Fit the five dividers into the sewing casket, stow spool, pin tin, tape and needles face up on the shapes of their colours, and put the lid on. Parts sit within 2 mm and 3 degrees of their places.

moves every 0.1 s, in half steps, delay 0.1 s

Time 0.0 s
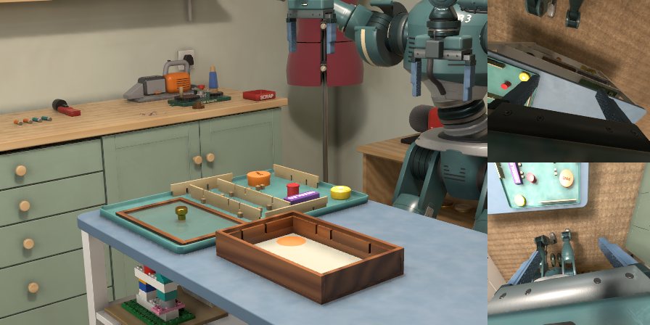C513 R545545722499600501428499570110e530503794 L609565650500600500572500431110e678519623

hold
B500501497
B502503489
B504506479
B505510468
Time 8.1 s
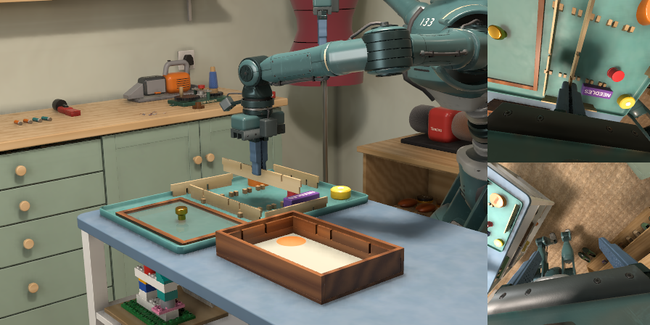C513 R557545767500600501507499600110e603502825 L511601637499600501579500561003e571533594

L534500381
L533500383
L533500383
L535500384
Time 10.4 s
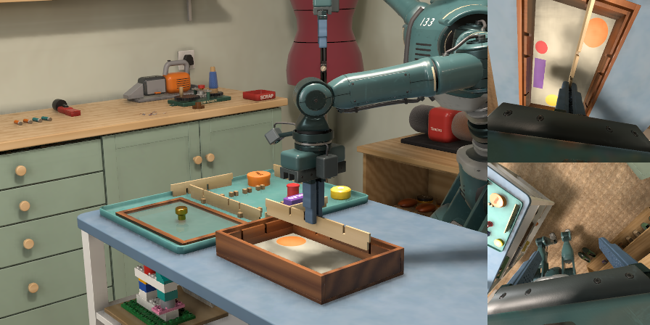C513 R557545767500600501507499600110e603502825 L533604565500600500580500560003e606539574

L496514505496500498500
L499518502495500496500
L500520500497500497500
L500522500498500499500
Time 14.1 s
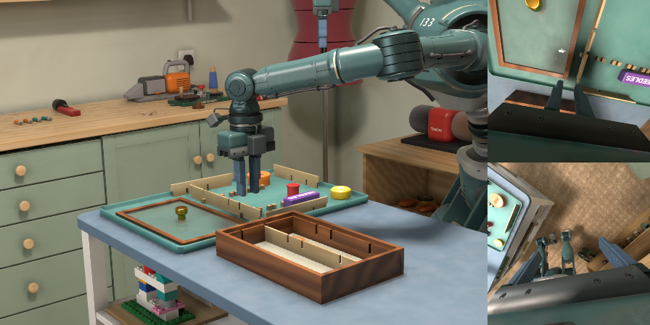C513 R557545767500600501507499600110e603503825 L503605619500600499580500560023e571535594

L447498599e443500577
L453498589e453496575
L467496564
L479498537
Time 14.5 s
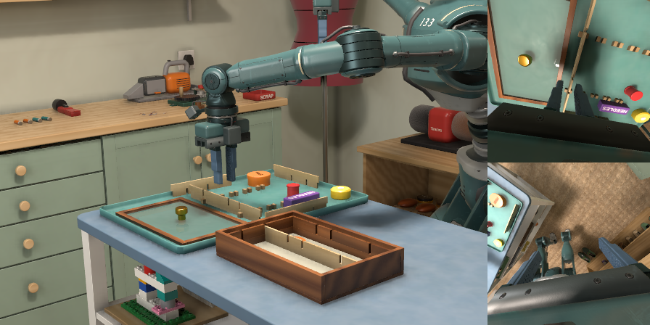C513 R557545767500600501507499600110e603503825 L491604641500600500580500560023e557535611

L491500516
hold
hold
hold
hold
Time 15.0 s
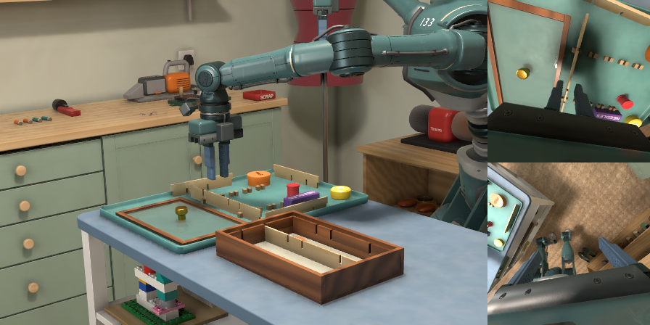C513 R557545767500600501507499600110e603503825 L488604646500600500580500560023e555536616

L504520502
L505542504502500501500
L503548503
L502540501
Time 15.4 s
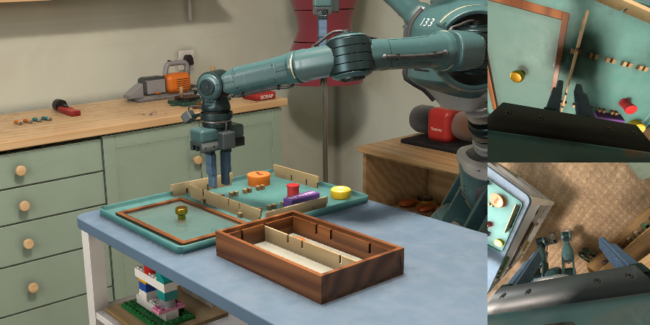C513 R557545767500600501507499600110e603503825 L488610646500600500580500560023e555538616

L502536501
L502532501
L500520500
L500506500
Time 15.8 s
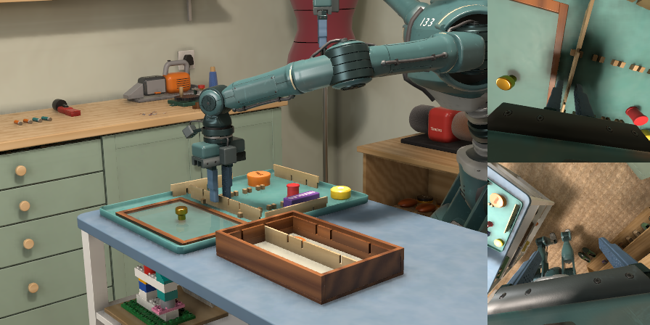C513 R557545767500600501507499600110e603503825 L489617646500600500580500560023e555542617

hold
L500500500500500500478
L500500500
hold
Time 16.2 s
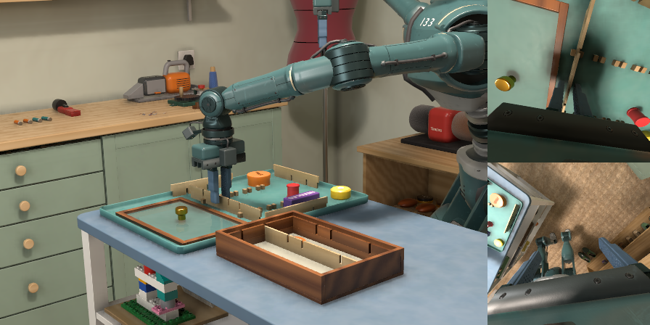C513 R557545767500600501507499600110e603503825 L489617646500600500580500560009e554542617

hold
hold
hold
L500482500
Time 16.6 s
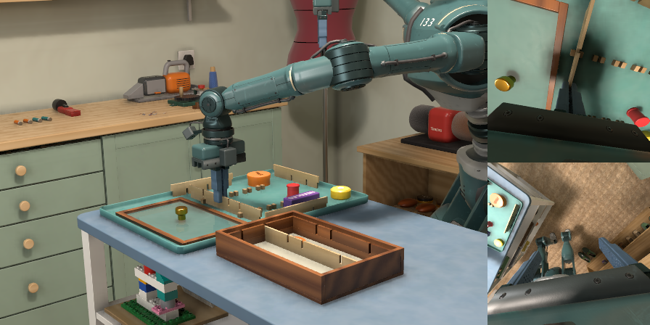C513 R557545767500600501507499600110e603503825 L489617646500600500580500560003e554542617

L500464500
L501444498500496500500
L501438492500490500500
L506454481500476500500
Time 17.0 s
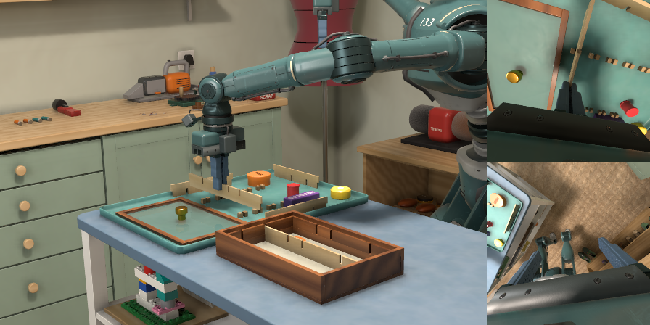C513 R557545767500600501507499600110e603503825 L489607646499600500578500563003e556537615

L511478470501460498500
L516494455501444498500
L519500443500434500500
L524500432500430500500
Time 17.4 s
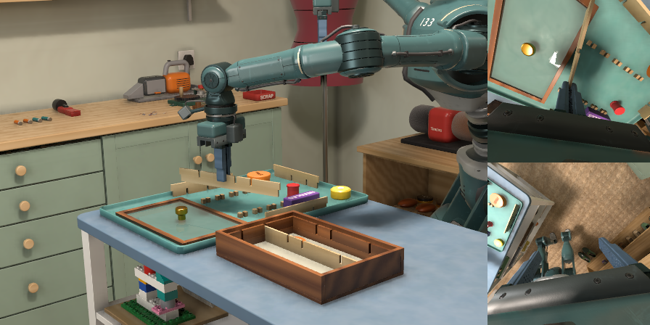C513 R557545767500600501507499600110e603503825 L492604638500600501553500585003e558535610

L527500425500428500500
L527500420498428499500
L527500420498428499500e536490459
L529500421500428500500
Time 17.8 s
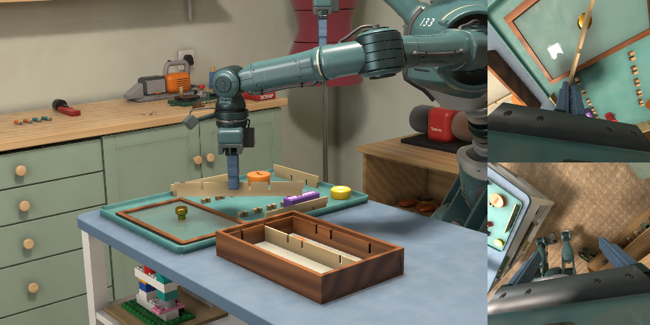C513 R557545767500600501507499600110e603502825 L499604619500600500494500600003e568534597

L529500421500428500500
L530500419500428500500
L529500421500430500500
L529500421500430500500
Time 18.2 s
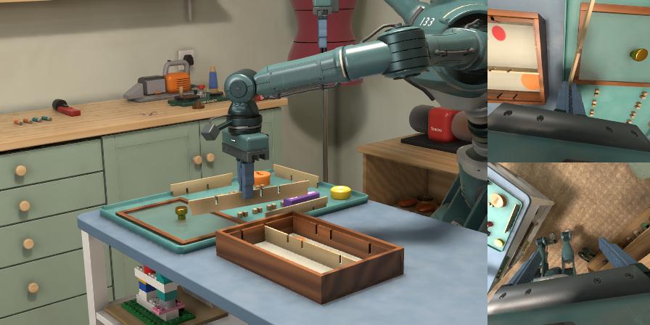C513 R557545767500600501507499600110e603502825 L504604604499600500448499585003e575534590

L527500420500428500500
L527500420500428500500
L528500423500428500500
L528500423500428500500
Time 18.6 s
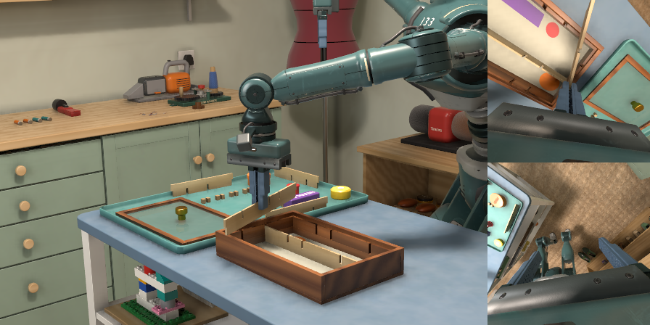C513 R557545767500600501507499600110e603502825 L511604586499600500411499546003e583535584

L527500420498428499500
L529500421498430499500e520496489
L528500423500430500500
L525498430500430500500
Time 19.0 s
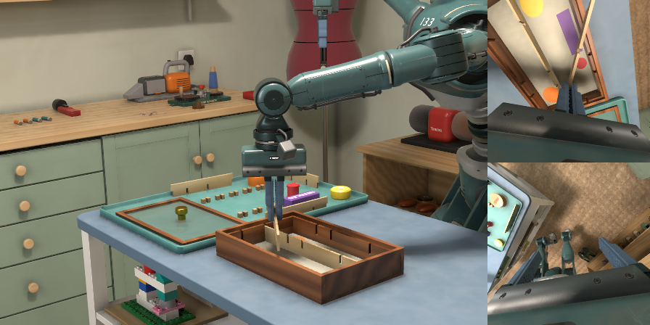C513 R557545767500600501507499600110e603502825 L517604569500600500400500492003e589535581

L520500441500432500500
L516500455500442500500
L512502468500456500500
L508506482500474500500
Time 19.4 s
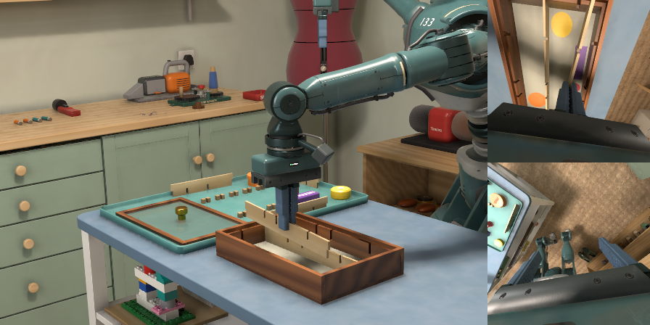C513 R557545767500600501507499600110e603502825 L522604557500600500415500447003e592536580

L503512493500488500500
hold
hold
L500500500
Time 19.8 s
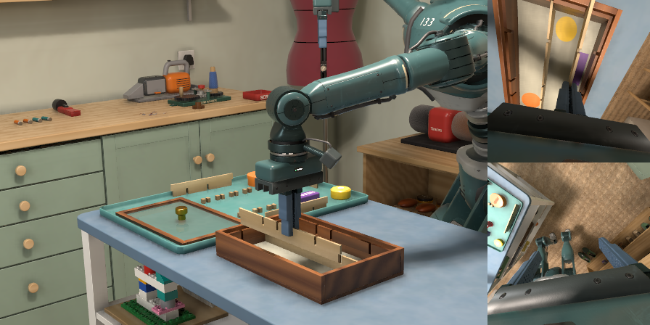C513 R557545767500600501507499600110e603502825 L522606555500600500420500440003e592537579

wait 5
L499502497
L499508497497500497500
L500514500494500495500
L500518500
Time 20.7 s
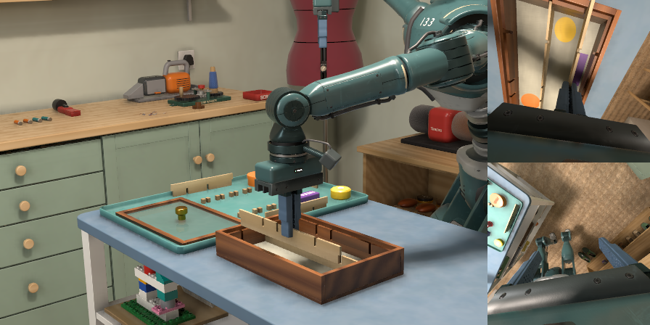C513 R557545767500600501507499600110e603502825 L522607555501600499420500440003e590537580

L500520500
L500520500
L500518500
L500516500
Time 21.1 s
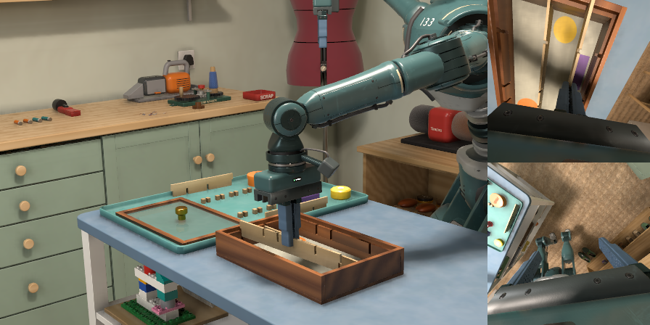C513 R557545767500600501507499600110e603502825 L522611555502600497420500440003e590538580

L500514500
L499510502
L498508504
L499510502502500501500
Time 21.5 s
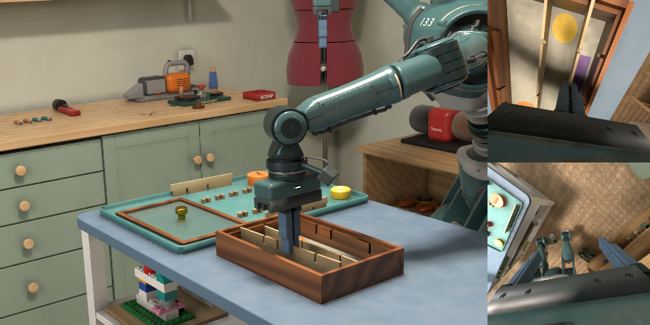C513 R557545767500600501507499600110e603502825 L522614555502600497420500440003e589539581

L499512502504500502500
L500512500503500503500
L500510500503500503500
L500510500
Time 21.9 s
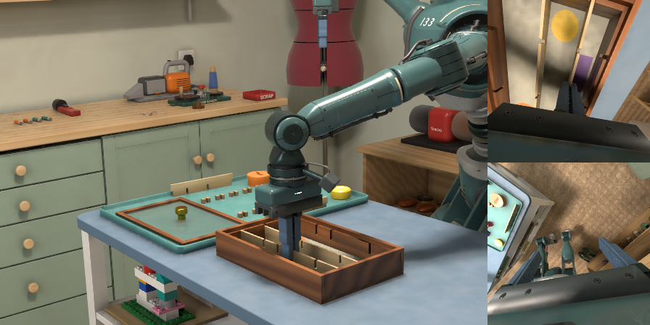C513 R557545767500600501507499600110e603502825 L522616555501600499420500440003e589540581

L500510500
hold
L500506500
hold
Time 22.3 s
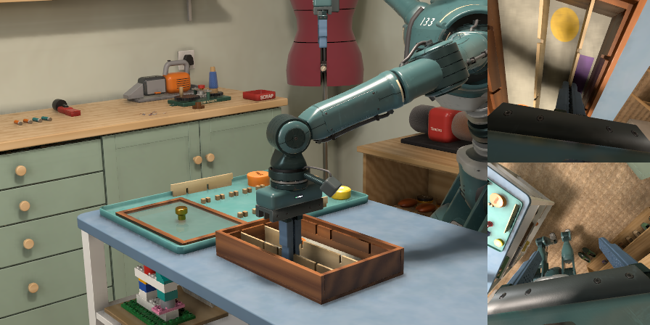C513 R557545767500600501507499600110e603502825 L522617555500600500420500440003e589540581

hold
L500506500500500500511
hold
hold
hold
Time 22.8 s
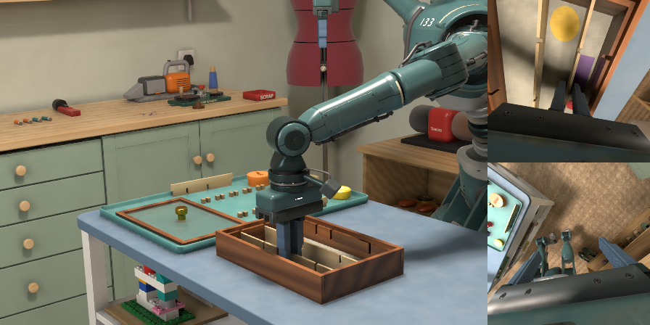C513 R557545767500600501507499600110e603503825 L522618555500600500420500440014e589541581

L501490498
L501476498
L499460502500500500508
L499446506500504500500
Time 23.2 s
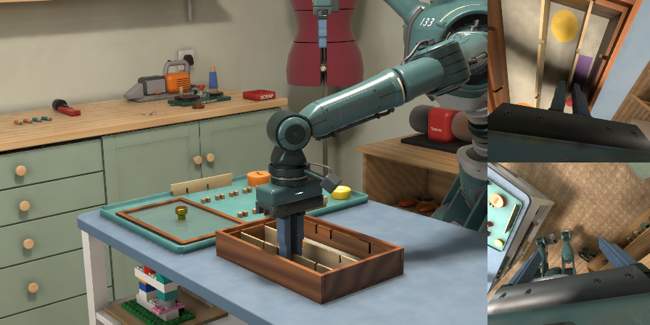C513 R557545767500600501507499600110e603502825 L522613555500600500420500440019e590539580

L501452518500512500500
L502474540501526498500
L503492567501544498500
L505498590500558500500
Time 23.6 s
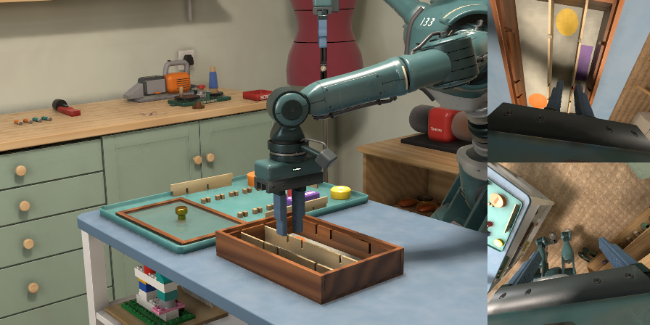C513 R557545767500600501507499600110e603502825 L523607564500600500410500457022e594537578

L507498606500566500500e518492495
L504498614500568500500e503492499
L502498617500570500500e492496503
L505498616501570498500e486492507
